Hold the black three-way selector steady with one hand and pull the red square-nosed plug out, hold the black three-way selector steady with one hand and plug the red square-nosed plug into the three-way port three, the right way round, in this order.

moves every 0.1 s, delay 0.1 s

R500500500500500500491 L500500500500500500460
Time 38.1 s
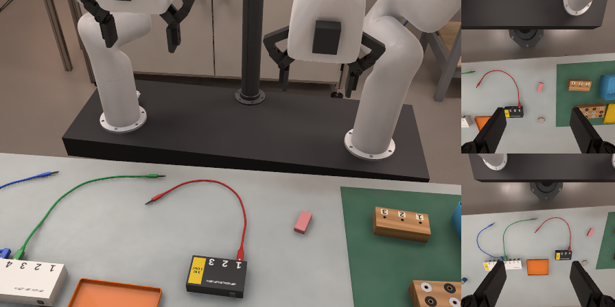C542 R465584397500600500599500484089e416546486 L532600390500600500599500484089e614551456

R500502498501501499500 L499501498500500500460
R499505495502503498500 L496502496500500500460
R499511488503508495500 L492505490500500500460
R499517481505512492500 L487508485500500500469
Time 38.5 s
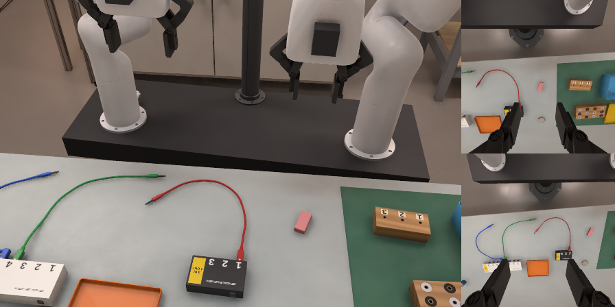C542 R465585396502600502598499482080e416546486 L531600389500600500599500484042e613551456

R499522476507515490500 L484511480
R498524474508516490500 L482513479
R499523474508517489500 L482513479500499500500
R499523474508517489500 L482514479
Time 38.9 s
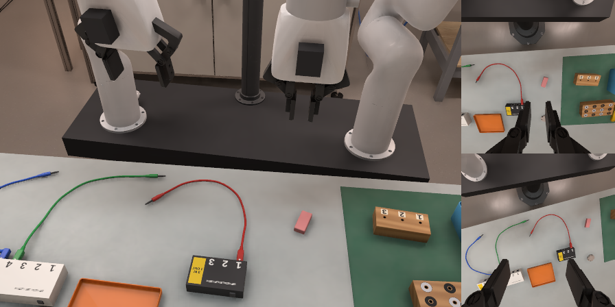C542 R465593387514599509592490462080e420546481 L525604382500600500599500484022e605548453

R499524474507517489500 L483515479
R500524475507516489500 L483515480
R500525475507516489500 L484515481
R501525475507517489500 L484517481
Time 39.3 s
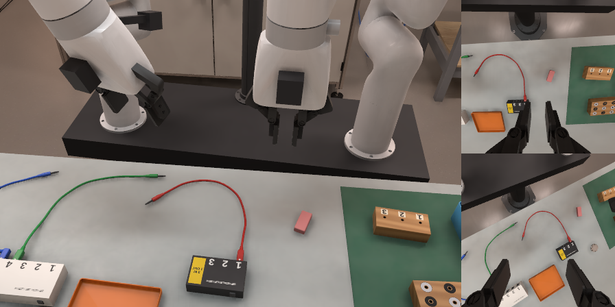C542 R465602377530594514580483442080e424547473 L519610374501600501599500485022e594547450

R501525475507517489500 L484518482
R502526476508517489500 L485519482
R502526476508516488500 L485519482499499501500
R503525477507516488500 L486520483
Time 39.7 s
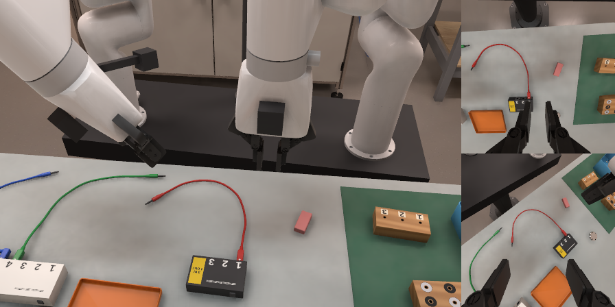C542 R466612368546587515562480424080e428548465 L513617367501600501599500485022e583547448

R503526476507517489500 L487522484
R504527478507517489500 L488523485
R506527478507517489500 L489525486
R505528478507517489500 L489526488
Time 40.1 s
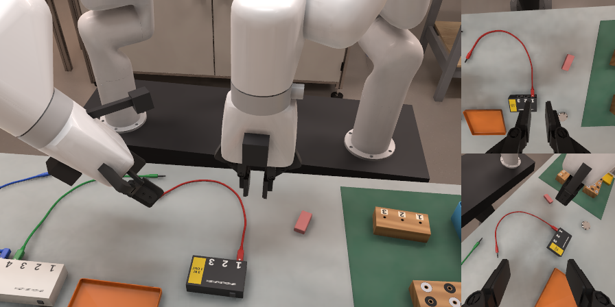C542 R467622359561578512542481411080e431551457 L508625361500600500599500486022e573548446

R507528479507517489500 L490526489500499500500
R509529481507516489500 L492527491
R510528483507516489500 L493528492
R511529484508517489500 L495529494e483507497
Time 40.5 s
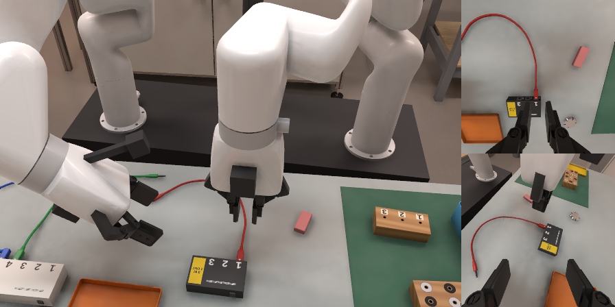C542 R470632351573568504519486403080e434555450 L504635357500600500599500487022e565551443

R513530486508517489500 L496526496
R515530488507517489500e509509488 L498522498
R514526491506515491500 L500516498
R513520495504511493500 L500512500
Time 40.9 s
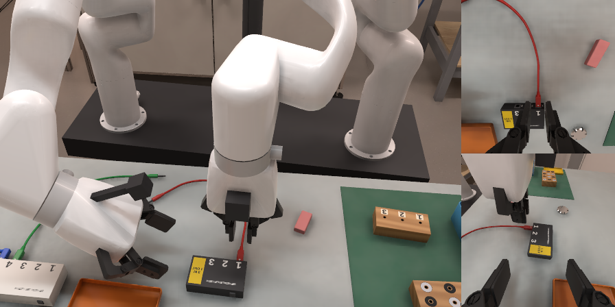C542 R474643346582557494496496400080e436559444 L503644355501600500599500487022e559553442

R508510497502507495500 L499506500
R504506499501504497500 L500504501
R503503500
hold
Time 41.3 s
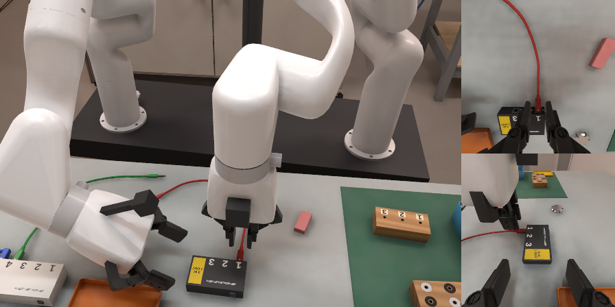C542 R477648345584553489487500401080e437560442 L503647355500600500599500487022e558554441

R501500501
hold
hold
R500500500
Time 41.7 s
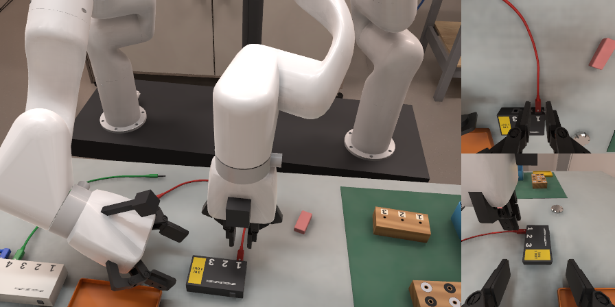C542 R478648345584553489487500401080e437560442 L503647355500600500599500487022e558554441

R500500500500500500490
R502504500 L500504500
R506509500500500500485 L500510500
R512514500 L500517501
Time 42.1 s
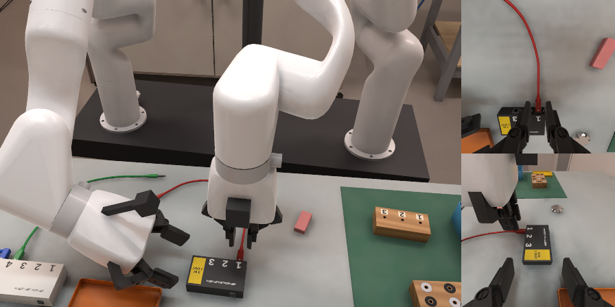C542 R478648345584553489487500401067e438560442 L503648355500600500599500487022e558554441

R515515499 L500519501
R513512498 L500516500
R509509499 L500512500
R506504499 L500507500
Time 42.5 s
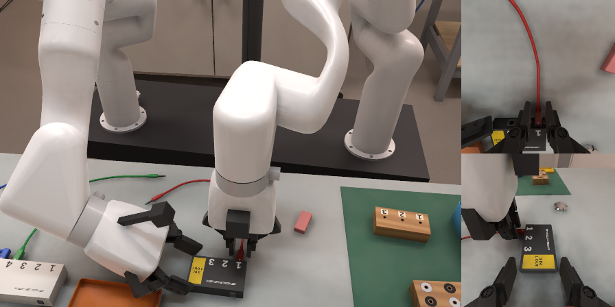C542 R483654344584553489487500401064e440562440 L503654356500600500599500487022e556555440

R503502500
hold
R499500500500500500481 L500500500500500500478
R499500500
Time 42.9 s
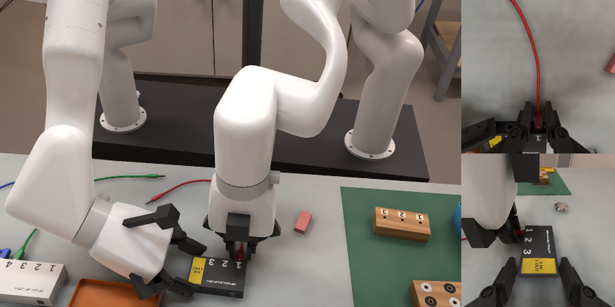C542 R484654344584553489487500401064e440563439 L503655356500600500599500487022e555555440

hold
hold
hold
hold
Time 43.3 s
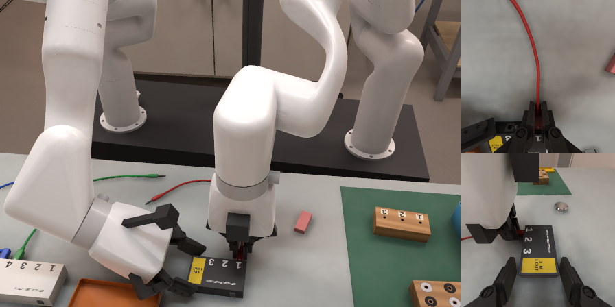C542 R484654344584553489487500401064e440563439 L503655356500600500599500487009e555555440

hold
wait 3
R500500499500501500500 L500500501
R499500498 L500501502
R499499498 L500501506501500500500
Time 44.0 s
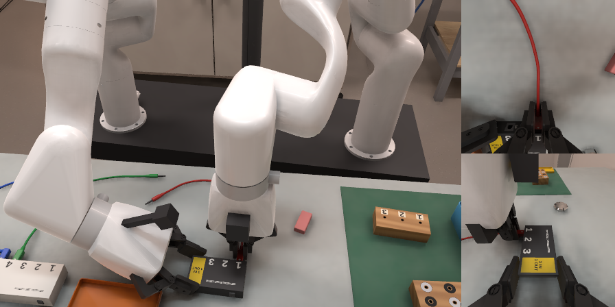C542 R484654344584553489487500401054e440563439 L503655356500600500599500487009e555555440

R498499498500502500500 L500501510
R498499497 L501501513
R497499496499503501500 L501502514
R497500495 L500501513
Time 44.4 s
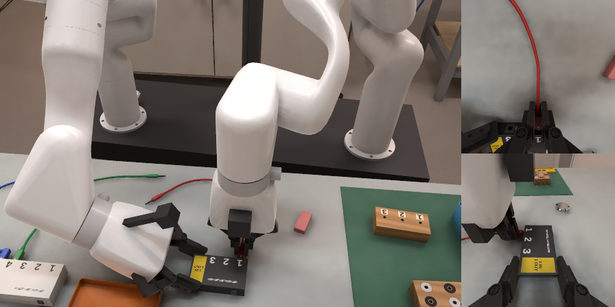C542 R484654345584553490487501401054e440563439 L504655358500600500599500487009e556554441

R500500500500500500500 L501500507
L501498502499500500500
hold
hold
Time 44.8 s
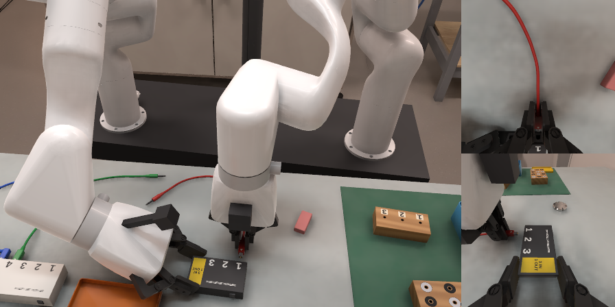C542 R484654344584553488486500401054e440563439 L504656361500600501599500487009e558553442

hold
hold
R500500501 L495500501
L489500501
R501500501 L481500502
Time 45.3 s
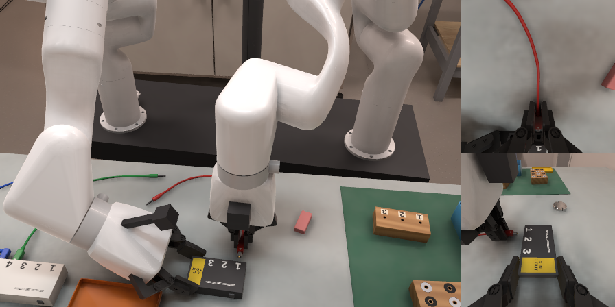C542 R483654344584553488486500401054e440563439 L503655361500600500599500487009e558553442

R501500501500499500500 L478500501e484508500
L479500500
L482500499
L489500497
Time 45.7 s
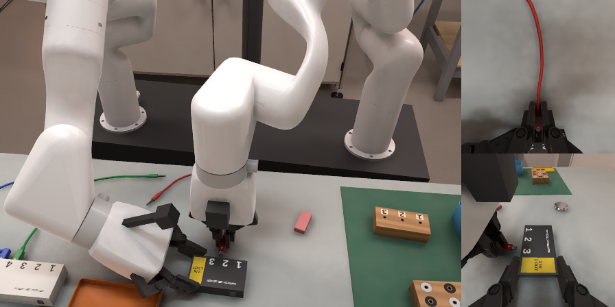C542 R484654344584553489487500401054e440563439 L495655361501600500599499486009e553556442

L494500496
hold
hold
hold
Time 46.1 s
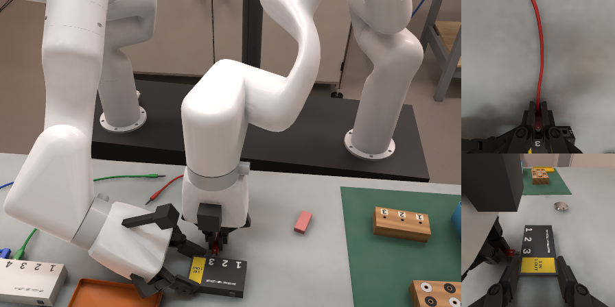C542 R484654344584553489487500401054e440563439 L493655360500600500599500487009e551557441

L499500499501500500500
L499500497
R501500501 L499500495
R502501502 L500499495
R503501503501499500500 L500498494499499501500
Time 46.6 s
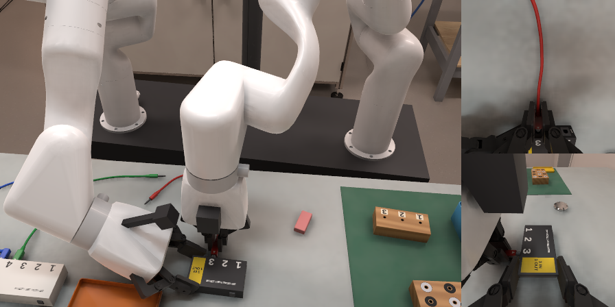C542 R484654344584553489487500401054e440563439 L493656359501600501599500487009e550558440

R504502505502498500500 L500498492498499501500
R505502506502497500500 L500498490
R506503508502496499500 L500497488
R507503509 L501497487498499501500
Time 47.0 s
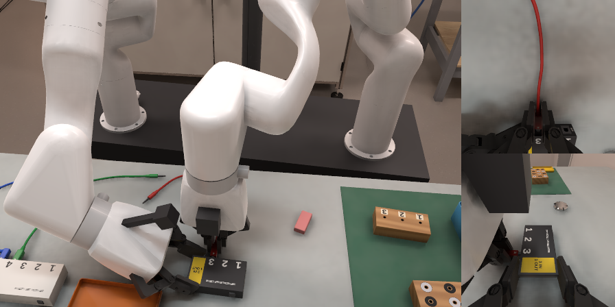C542 R484654344584553489487500401054e440563439 L492655358500600501599500487009e550558440

L502497487
R507503509
hold
R505502506502498500500 L501498493498499500500
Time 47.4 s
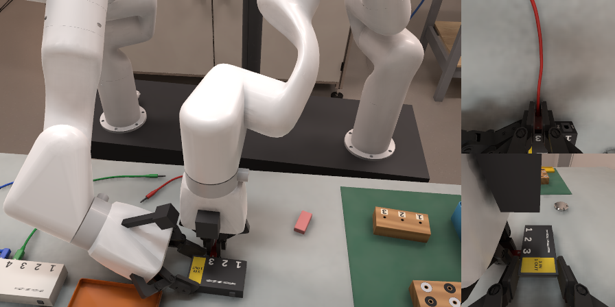C542 R484654344584553489487500401054e440563439 L492655357500600501599500487009e550558439

R503501503501499500500 L501499496499500500500
R501500500500500500500 L501500499500500500500
R500500499 L500501502
R499499498500501500500
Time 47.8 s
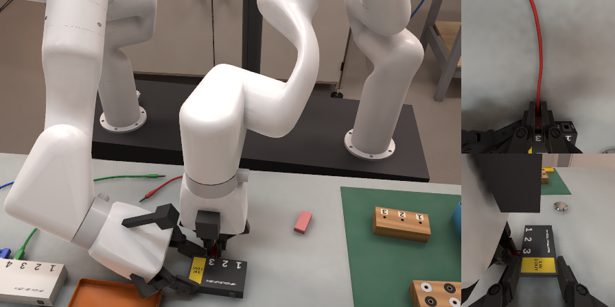C542 R484654344584553489487500401054e440563439 L492655357500600501599500487009e550558439

hold
hold
R499500499499500500500
R500500500500500500510 L500500501500500499510
R500500500500500500504 L500500501500500499505
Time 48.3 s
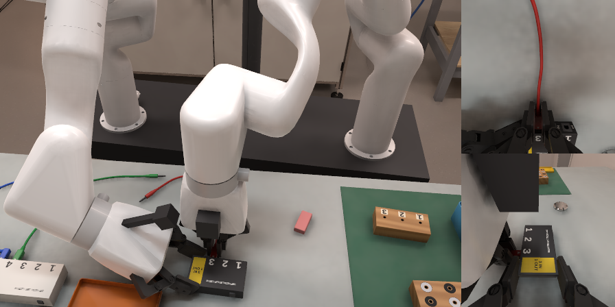C542 R484654344584553489487500401054e440563439 L492655357500600501599500487009e550558439

L500500500
hold
L500499499
R498498501 L500496501
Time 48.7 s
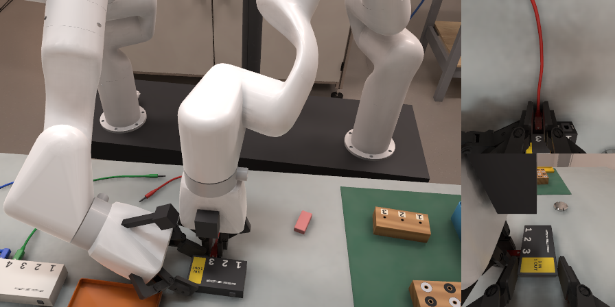C542 R484654344584553489487500401058e440563439 L492655357501600501599499487014e549558439

R494495501500500500508 L501491502
R488488501 L503483505
R483482502500500500522 L505476507500500500526
R481474503 L507469509
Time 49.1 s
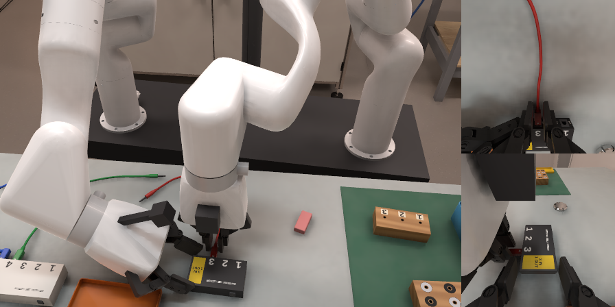C542 R482653345584553489487500401066e439562440 L493652358501600501599499487014e551557440

R481470503 L511464508
R482467502 L515463507501500500500
R484467502 L516464506
R488473502 L513473504
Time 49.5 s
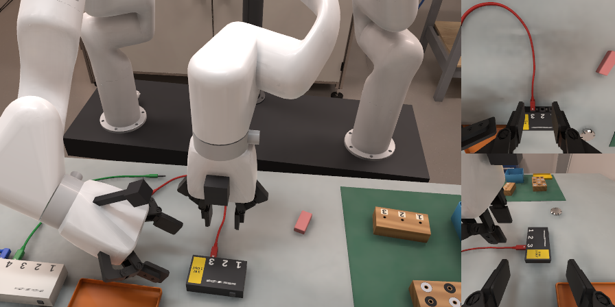C542 R475642346584553488486500401080e435558445 L496640361500600500599500487040e560552443

R493482501 L510482503
R497492500 L505492501
hold
hold
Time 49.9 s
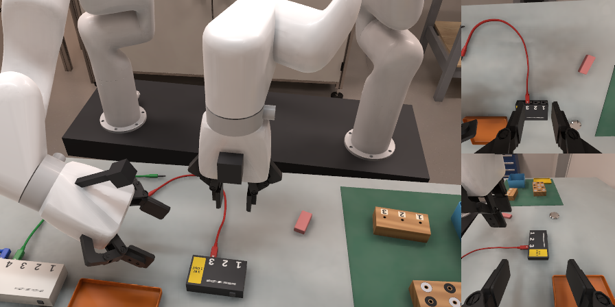C542 R471634346584553489487500401080e433555448 L500632362500600501599500487040e566550444

hold
R500500500
hold
hold
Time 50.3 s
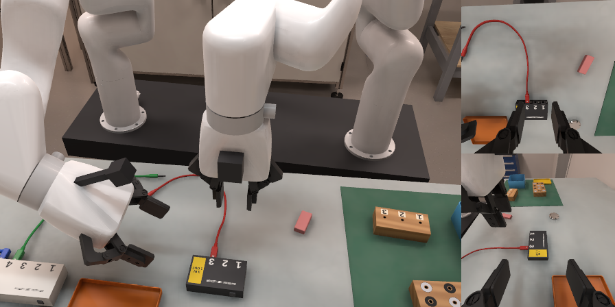C542 R471634346584553489487500401080e433555448 L500632362500600501599500487040e566550444

hold
hold
hold
hold
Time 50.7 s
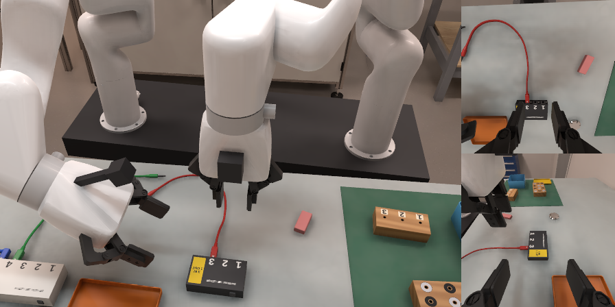C542 R471634346584553489487500401080e433555448 L500632362500600501599500487040e566550444

done
